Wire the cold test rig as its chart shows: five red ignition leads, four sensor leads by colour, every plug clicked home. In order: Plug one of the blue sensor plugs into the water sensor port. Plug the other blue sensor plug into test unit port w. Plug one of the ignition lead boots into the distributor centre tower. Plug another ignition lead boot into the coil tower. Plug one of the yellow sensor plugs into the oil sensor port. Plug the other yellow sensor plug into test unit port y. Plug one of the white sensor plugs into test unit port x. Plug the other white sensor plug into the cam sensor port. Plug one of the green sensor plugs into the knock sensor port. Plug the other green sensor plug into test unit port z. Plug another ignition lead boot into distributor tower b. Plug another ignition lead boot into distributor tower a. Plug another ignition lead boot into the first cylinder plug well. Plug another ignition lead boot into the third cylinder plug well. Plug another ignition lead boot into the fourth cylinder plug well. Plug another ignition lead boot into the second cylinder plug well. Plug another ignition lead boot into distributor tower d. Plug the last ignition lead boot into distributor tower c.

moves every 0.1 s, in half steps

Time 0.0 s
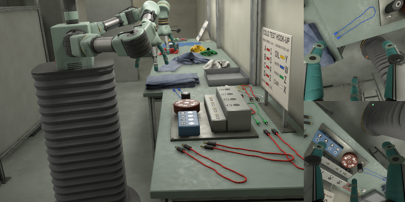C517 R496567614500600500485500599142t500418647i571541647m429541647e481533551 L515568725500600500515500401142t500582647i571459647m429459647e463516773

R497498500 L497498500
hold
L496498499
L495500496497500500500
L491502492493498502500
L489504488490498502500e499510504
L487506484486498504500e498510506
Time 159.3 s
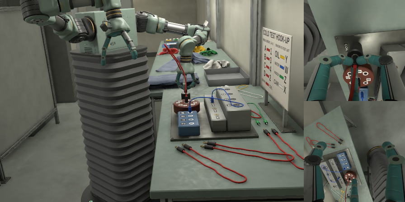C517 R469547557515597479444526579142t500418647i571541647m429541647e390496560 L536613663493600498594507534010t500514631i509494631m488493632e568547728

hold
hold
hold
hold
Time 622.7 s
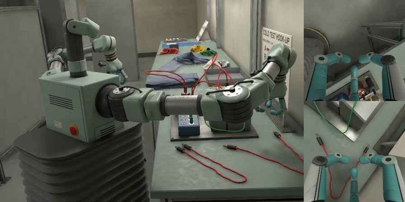C517 R600604535498592539600501504026t500479633i518510633m482510633e552572467 L447601673514597522502478597022t500519633i517491633m484490633e371560668

R519512511509566529500
R519512511509564529500
R519516511510564532500
R518518513510564532500
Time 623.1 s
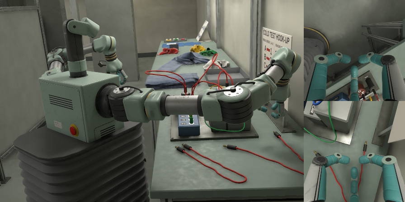C517 R604607537497590544593518469026t500479633i518510633m482510633e552572468 L447601673514597522502478597022t500519633i517491633m484490633e371560668

R517520511508564533500e502500507
R517522511508562533500e502502507
R518526510508562533500e504502508
R515530510510562535500e504504508
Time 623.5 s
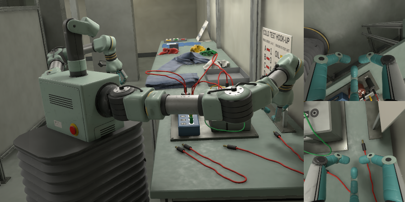C517 R607610539497587549575534444026t500479633i518510633m482510633e553573469 L447601673514597522502478597022t500519633i517491633m484490633e371559668

R515534510509562536500e504506508
R513536509509560536500e505512507
R513540509509560539500e505516510
R510550506509560539500e504514508
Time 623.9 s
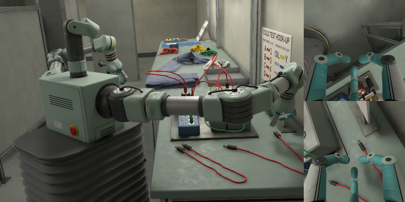C517 R610616541497584554544549425026t500479633i518510633m482510633e553574470 L447601673514597522502478597022t500519633i517491633m484490633e371559668

R509558505507556538500
R506558502507544529500
R503552503504530519500
R499536502
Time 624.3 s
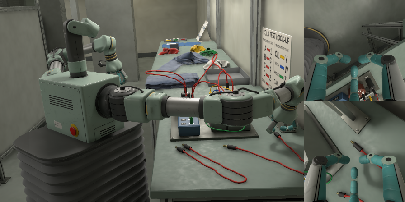C517 R612626542497581558507558419026t500479633i518510633m482510633e553577470 L447601673514597522502478597022t500519633i517491633m484490633e371560668

hold
hold
hold
hold
hold
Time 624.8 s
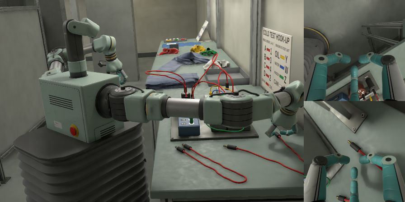C517 R612629542497581559504559419026t500479633i518510633m482510633e553577470 L447601673514597522502478597022t500519633i517491633m484490633e371560668

R508506515
R517516530500502500500
R525524545
R527528546
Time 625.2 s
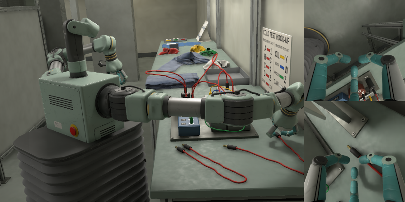C517 R614632546497581559503559419026t500479633i518510633m482510633e555578474 L447601673514597522502478597022t500519633i517491633m484490633e371560668

R520528535
R509526521
R501520508
R497512503t500505500i496498500m504498500
